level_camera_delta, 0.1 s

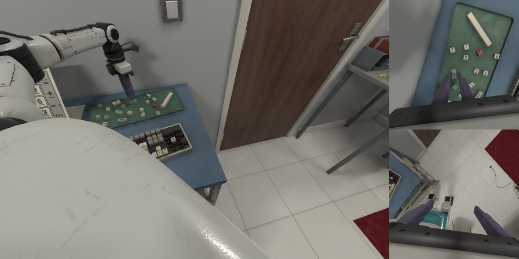R 312 72 -27, 0 100 0, 75 0 -66, 128. L -302 437 599, 1 100 -1, 70 -1 -72, 25. Base. Head 41 49. Camera 1337, 0 75 66, 100 0 0

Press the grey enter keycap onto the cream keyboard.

R500500500500500500500 L499506503501499501500 B500500500
